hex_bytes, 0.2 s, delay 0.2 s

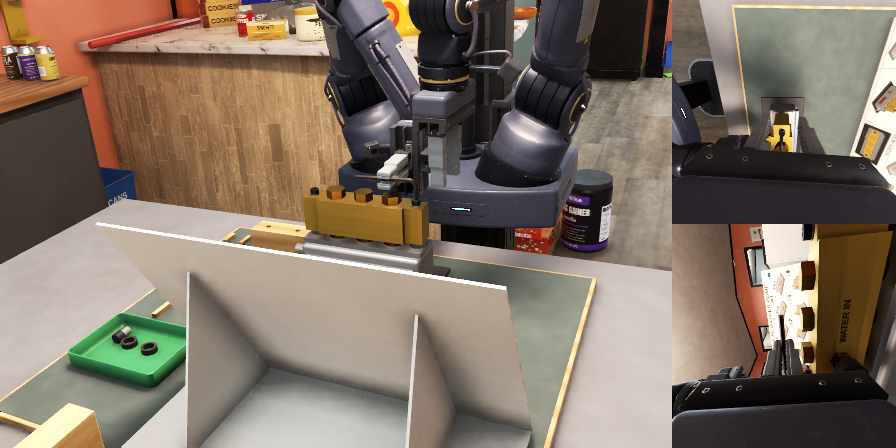R 47 352 937, -44 -1 -90, 0 100 -1, 6. L 128 333 894, 0 100 0, -51 0 -86, 40. Base. Camera 542, -3 41 91, 100 8 0

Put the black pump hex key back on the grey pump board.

7FF7FF8167FB7E680AFFF8327D27CC8027F97ABA2B800800800
